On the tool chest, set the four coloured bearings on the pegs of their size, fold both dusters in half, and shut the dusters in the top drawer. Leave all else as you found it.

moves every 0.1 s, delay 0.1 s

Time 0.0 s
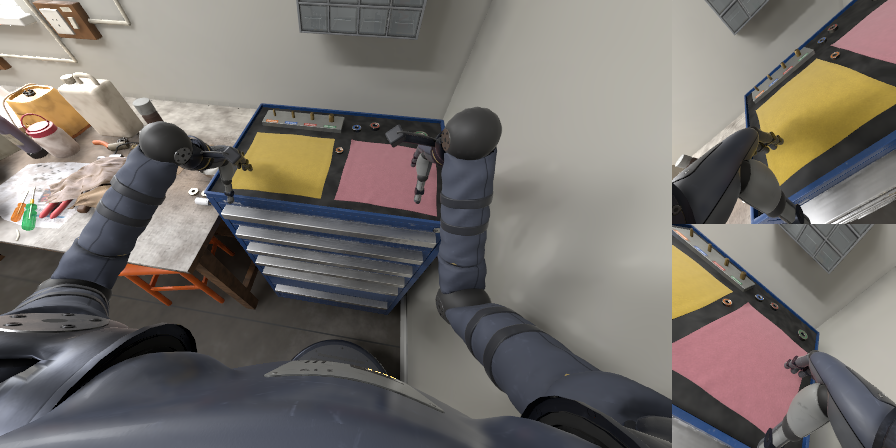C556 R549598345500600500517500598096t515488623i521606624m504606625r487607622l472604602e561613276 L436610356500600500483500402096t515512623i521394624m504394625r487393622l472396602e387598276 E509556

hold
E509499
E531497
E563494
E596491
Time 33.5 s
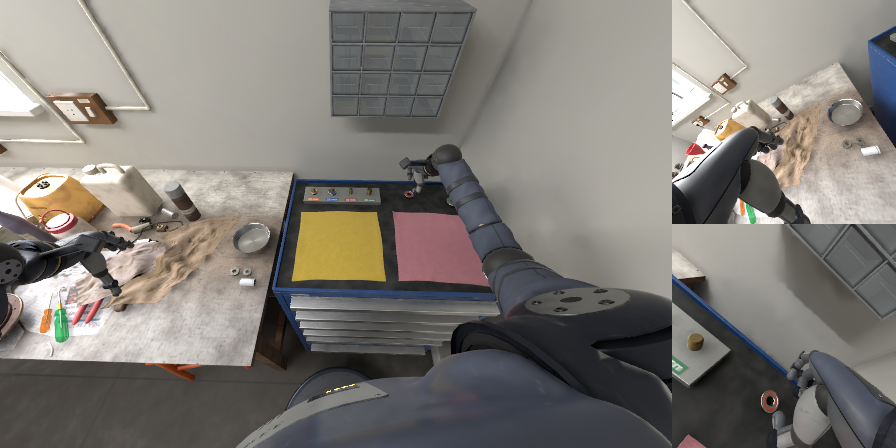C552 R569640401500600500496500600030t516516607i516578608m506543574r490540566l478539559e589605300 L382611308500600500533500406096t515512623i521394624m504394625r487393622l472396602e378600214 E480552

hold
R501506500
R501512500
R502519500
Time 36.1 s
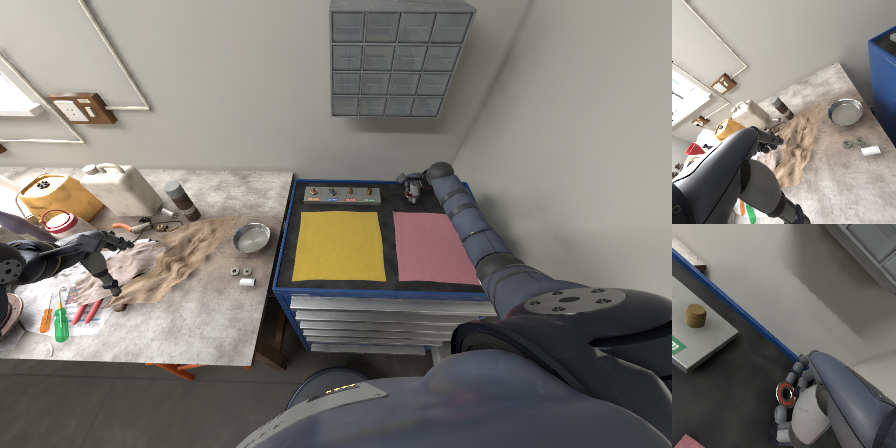C552 R570654401500600500496500600018t517523606i517568607m506543571r490540563l479539557e586608298 L382611308500600500533500406096t515512623i521394624m504394625r487393622l472396602e378600214 E480552

Rm500500497l501501498
R501501500m500500497r500500497l501501498
Rt500502499m500500497r500501497l500500498
R501500500
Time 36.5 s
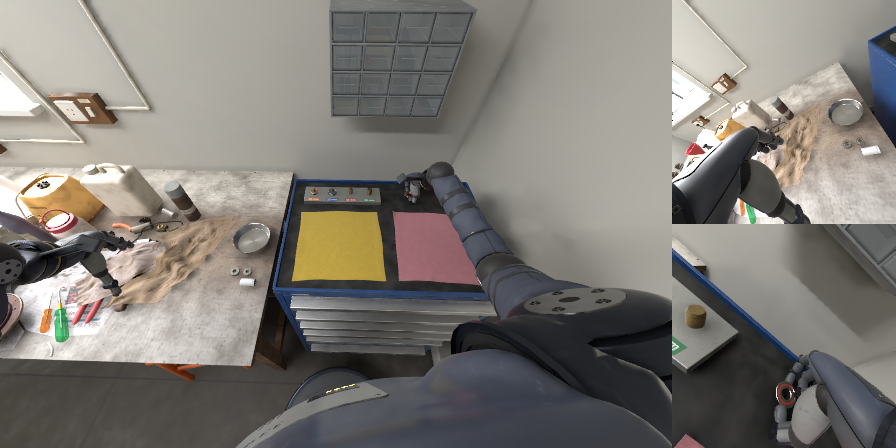C552 R570654401500600500496500600018t517523606i517568608m506543568r490540560l479540554e586608298 L382611308500600500533500406096t515512623i521394624m504394625r487393622l472396602e378600214 E480552

R500497500m500501498l500501498
R500491500
R497484501i501495498m500501498r500501499
R490475501
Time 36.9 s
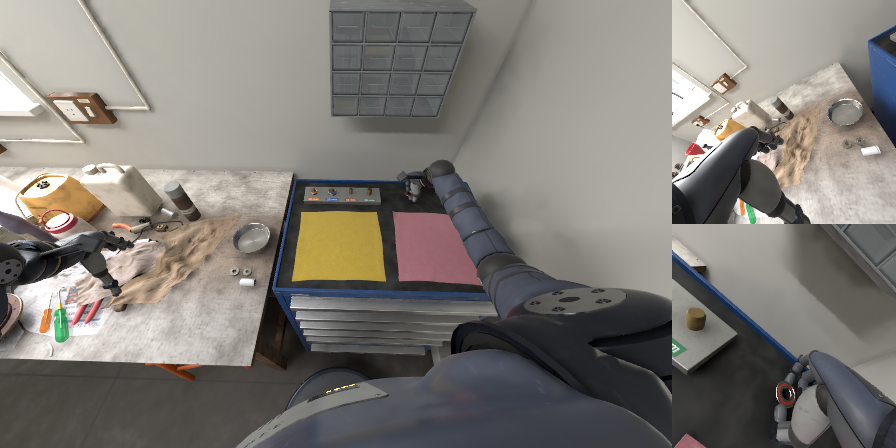C552 R570652401500600500496500600018t517524606i517568608m506544565r490541558l479541552e586608298 L382611308500600500533500406096t515512623i521394624m504394625r487393622l472396602e378600214 E480552

R482469500
R471472500500498500500
R461481499499497500500
R453490500500497500500
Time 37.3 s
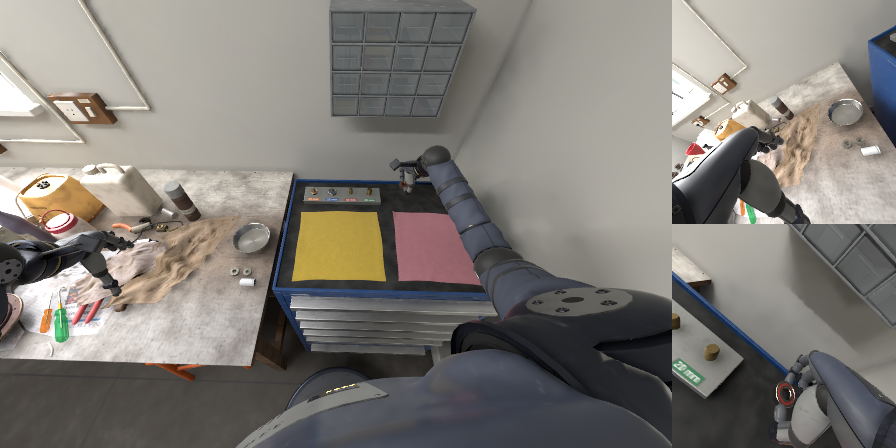C552 R560640401500600500494500600018t517524606i517568608m506545564r490542557l479541552e585607301 L382611308500600500533500406096t515512623i521394624m504394625r487393622l472396602e378600214 E480552

R448496500500496501500
R447499500500496500500
R447499500500496500500
R448499499500496500500
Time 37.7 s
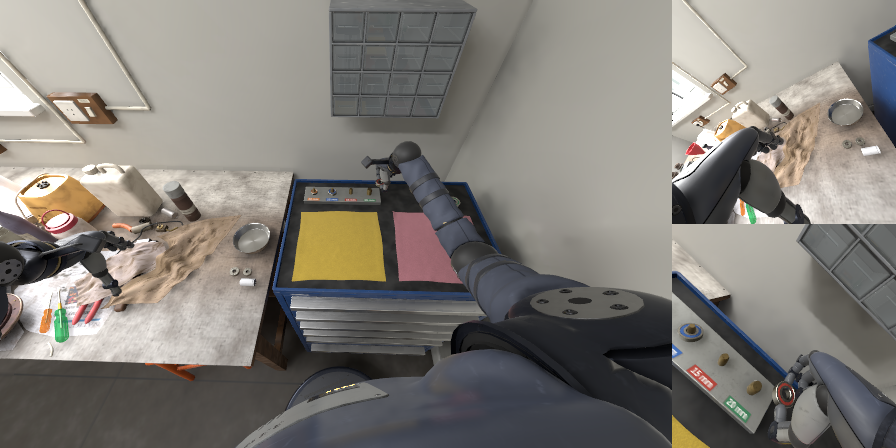C552 R538638401500600500489500599018t517524606i517568608m506545564r490542557l479541552e575608305 L382611308500600500533500406096t515512623i521394624m504394625r487393622l472396602e378600214 E480552

R452499499500496500500
R463499500
R475499500500498501500
R488499500
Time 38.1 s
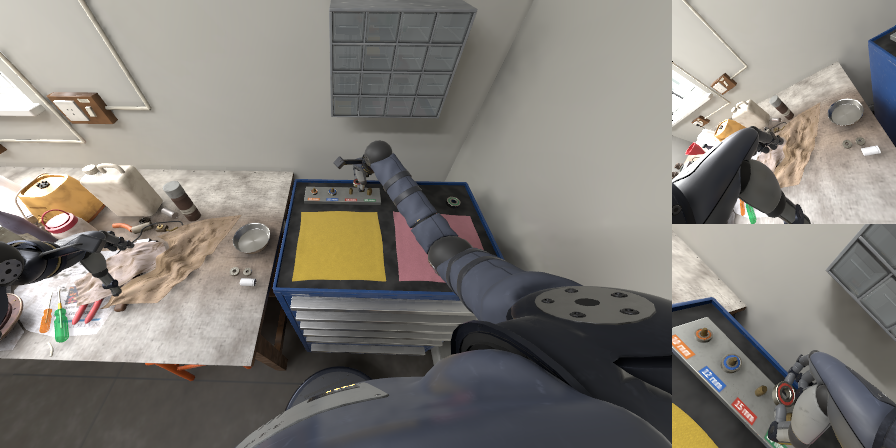C552 R520638401500600500484500599018t517524606i517568608m506545564r490542557l479541552e563608309 L382611308500600500533500406096t515512623i521394624m504394625r487393622l472396602e379600214 E480552

R497499500
hold
hold
R498503500
